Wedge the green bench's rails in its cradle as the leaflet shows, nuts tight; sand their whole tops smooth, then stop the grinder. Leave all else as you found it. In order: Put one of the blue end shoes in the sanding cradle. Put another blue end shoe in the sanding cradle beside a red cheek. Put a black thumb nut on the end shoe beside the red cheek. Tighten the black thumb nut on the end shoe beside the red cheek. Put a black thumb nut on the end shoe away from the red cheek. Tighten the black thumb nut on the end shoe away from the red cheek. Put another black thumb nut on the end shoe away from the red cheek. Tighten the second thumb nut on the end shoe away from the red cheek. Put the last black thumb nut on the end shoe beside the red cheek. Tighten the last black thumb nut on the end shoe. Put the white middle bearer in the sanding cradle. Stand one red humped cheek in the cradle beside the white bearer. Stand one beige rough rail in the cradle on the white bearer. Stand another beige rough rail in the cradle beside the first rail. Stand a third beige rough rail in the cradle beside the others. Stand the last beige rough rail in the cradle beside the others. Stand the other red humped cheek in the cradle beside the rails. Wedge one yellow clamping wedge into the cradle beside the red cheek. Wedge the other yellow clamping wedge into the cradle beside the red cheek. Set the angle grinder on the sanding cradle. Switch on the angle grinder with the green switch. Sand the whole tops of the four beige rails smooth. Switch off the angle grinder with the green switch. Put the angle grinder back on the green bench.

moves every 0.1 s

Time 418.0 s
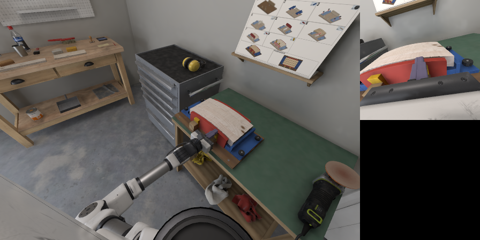C545 R546638371579500561561500421000e434629274 E522545

hold
hold
R501500500
hold
hold
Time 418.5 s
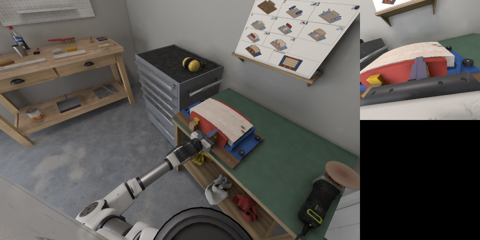C545 R546638372579500561561500421000e434629274 E522545

hold
R500502500
R500503500
R500504500
R499505500
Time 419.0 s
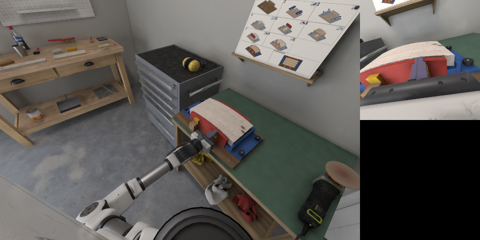C545 R546639372579500561561500421000e434629274 E522545

R499505500
R500505500
R500505500
R500506500
